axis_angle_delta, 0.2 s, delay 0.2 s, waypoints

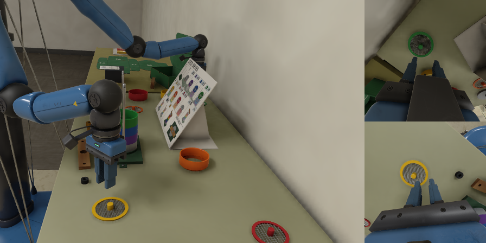R 538 -287 66, 0 0 -100, -94 34 0, 22. L 524 596 90, 0 0 -100, -36 -93 0, 42. Base. Camera 882 -856 513, -25 89 -38, 95 31 9

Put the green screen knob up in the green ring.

right position: 0.0 -0.1 -0.1; rotation: -0.11 -0.07 0.99 0.5
left position: 0.0 -0.2 0.1; rotation: 0.95 -0.30 -0.11 0.4
base: 0.1 0.4 -0.3
